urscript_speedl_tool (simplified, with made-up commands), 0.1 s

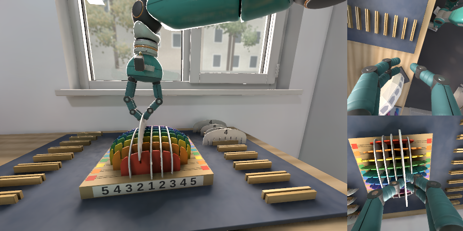R -84 65 329, -9 100 -2, -99 -9 -11, 0, tips 0 -8 145, 12 7 147, -12 8 146. L -437 -39 147, -1 100 6, 25 6 -97, 20, tips 0 19 145, 12 -18 147, -12 -18 147. Base. Head 12 12. Camera 219, 0 21 98, 100 0 0

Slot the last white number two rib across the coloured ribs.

right: speedl(in_tool([0.004, 0.004, 0.018, 0.00, 0.00, 0.00]), a=5)
right: rq_move(255)
right: set_thumb([0.000, 0.000, 0.000])
right: set_index([0.000, 0.000, 0.000])
right: set_middle([0.000, 0.000, 0.000])
left: speedl(in_tool([0.000, 0.000, 0.000, 0.00, 0.00, 0.00]), a=5)
left: rq_move(214)
left: set_thumb([0.000, 0.000, 0.000])
left: set_index([0.000, 0.000, 0.000])
left: set_middle([0.000, 0.000, 0.000])
set_base([0.000, 0.000, 0.00])
set_head([0.00, 0.00])
